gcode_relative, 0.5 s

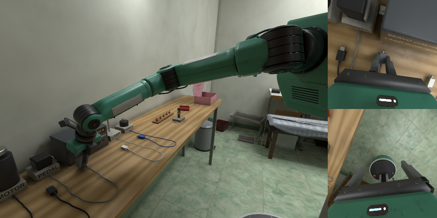R 571 -89 1109, 0 0 -100, 0 -100 0, 110. L 258 883 830, 22 26 -94, 77 -64 0, 19. Base. Camera -331 712 1216, 92 -24 -30, -25 -97 0

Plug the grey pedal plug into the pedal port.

T1 G91 G1 X0.3 Y-0.6 Z-0.2
T2 G91 G1 X62.0 Y-64.1 Z18.3 A0.1 B0.0 C-3.9 S0.0
